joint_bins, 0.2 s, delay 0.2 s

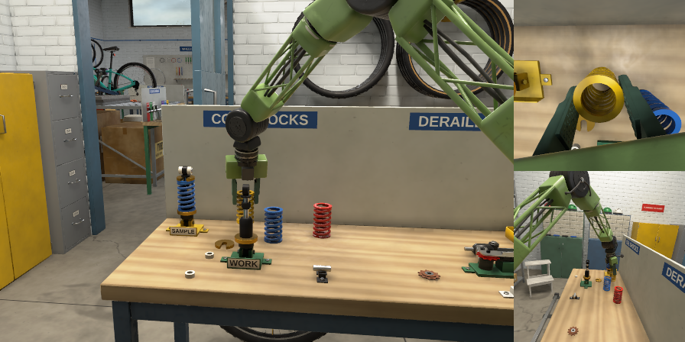R joints -5 41 93 -15 36 50, 957 40 92, 21 -14 -97, -55 -83 0, 50. Torso joints 559. Base. Camera 86 773 429, 73 -65 -21, -67 -75 0

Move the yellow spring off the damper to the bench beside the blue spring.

128 129 128 128 128 128 99 128 128 128 128
